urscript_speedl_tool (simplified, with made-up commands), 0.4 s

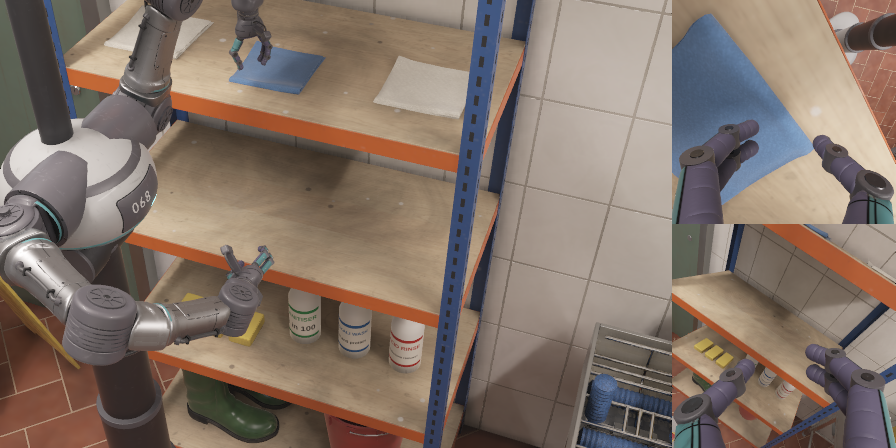R -131 1030 1076, 8 30 95, 86 -50 8, 33, tips 0 -25 96, 8 19 97, -8 19 97. L -157 914 1509, 0 100 0, -86 0 -51, 35, tips 0 25 96, 8 -21 97, -8 -21 97. Camera 2342, 0 66 75, 100 -1 0

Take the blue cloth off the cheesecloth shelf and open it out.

right: speedl(in_tool([-0.035, -0.039, 0.016, -0.45, 0.33, 0.29]), a=5)
right: rq_move(191)
right: set_thumb([0.000, 0.010, 0.001])
right: set_index([0.000, -0.003, 0.000])
right: set_middle([0.000, -0.003, 0.000])
left: speedl(in_tool([-0.085, 0.003, 0.009, 0.00, 0.00, 0.23]), a=5)
left: rq_move(181)
left: set_thumb([0.000, -0.011, -0.003])
left: set_index([0.000, 0.011, -0.003])
left: set_middle([0.000, 0.011, -0.003])
